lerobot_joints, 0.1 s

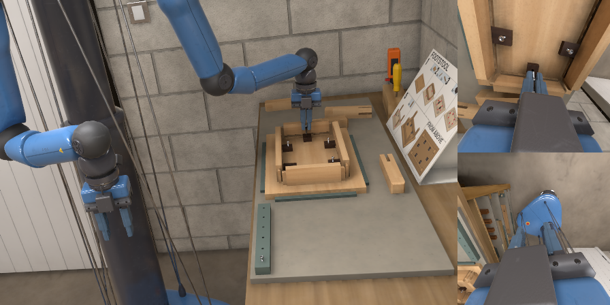R joints -20 -18 124 0 -106 50, 305 -134 167, 0 0 -100, -50 -87 0, 40. L joints 85 10 82 -1 -94 -126, 107 620 93, -3 -5 -100, -65 -76 5, 8. Torso joints 831. Base. Camera 1193 -375 753, -76 47 -44, 58 80 -13
{"right_j1.pos": -20.0, "right_j2.pos": -18.0, "right_j3.pos": 123.9, "right_j4.pos": -0.1, "right_j5.pos": -105.6, "right_j6.pos": 49.9, "right_grip.pos": 42, "left_j1.pos": 85.4, "left_j2.pos": 9.7, "left_j3.pos": 82.0, "left_j4.pos": -1.3, "left_j5.pos": -94.4, "left_j6.pos": -126.1, "left_grip.pos": 8, "t1.pos": 831.4, "forward.pos": 0.0, "left.pos": 0.0, "turn_left.pos": 0.0}

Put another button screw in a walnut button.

{"right_j1.pos": -19.9, "right_j2.pos": -18.0, "right_j3.pos": 123.9, "right_j4.pos": -0.1, "right_j5.pos": -105.6, "right_j6.pos": 49.8, "right_grip.pos": 42, "left_j1.pos": 85.1, "left_j2.pos": 9.5, "left_j3.pos": 81.1, "left_j4.pos": -1.4, "left_j5.pos": -92.8, "left_j6.pos": -126.3, "left_grip.pos": 0, "t1.pos": 831.4, "forward.pos": 0.0, "left.pos": 0.1, "turn_left.pos": 0.0}
